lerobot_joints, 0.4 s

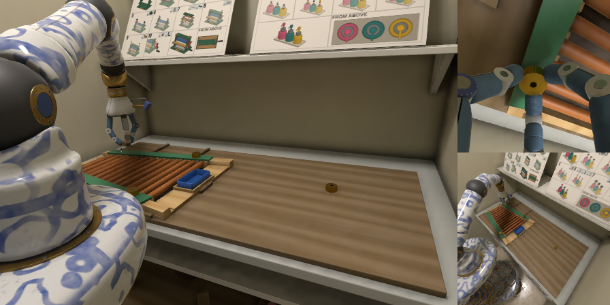R joints -25 63 22 53 -21 68 -132, 571 353 878, 0 0 -100, -100 7 0, 22, tips 0 -19 146, 16 9 147, -17 9 146. Torso joints 539. Base. Camera -131 -392 1147, 84 43 -32, 44 -90 -5
{"j1.pos": -25.2, "j2.pos": 62.7, "j3.pos": 21.9, "j4.pos": 53.3, "j5.pos": -21.1, "j6.pos": 67.6, "j7.pos": -131.6, "grip.pos": 15, "thumb_x.pos": 0.0, "thumb_y.pos": -19.3, "thumb_z.pos": 145.8, "index_x.pos": 15.7, "index_y.pos": 9.0, "index_z.pos": 146.6, "middle_x.pos": -16.6, "middle_y.pos": 9.4, "middle_z.pos": 146.3, "t1.pos": 538.8, "forward.pos": 0.0, "left.pos": 0.0, "turn_left.pos": 0.0}

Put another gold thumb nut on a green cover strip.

{"j1.pos": -26.9, "j2.pos": 64.7, "j3.pos": 26.6, "j4.pos": 51.1, "j5.pos": -25.7, "j6.pos": 68.8, "j7.pos": -153.1, "grip.pos": 5, "thumb_x.pos": 0.0, "thumb_y.pos": -14.6, "thumb_z.pos": 143.8, "index_x.pos": 7.9, "index_y.pos": 4.9, "index_z.pos": 143.2, "middle_x.pos": -9.1, "middle_y.pos": 5.5, "middle_z.pos": 143.0, "t1.pos": 538.9, "forward.pos": -0.1, "left.pos": -0.1, "turn_left.pos": 0.0}
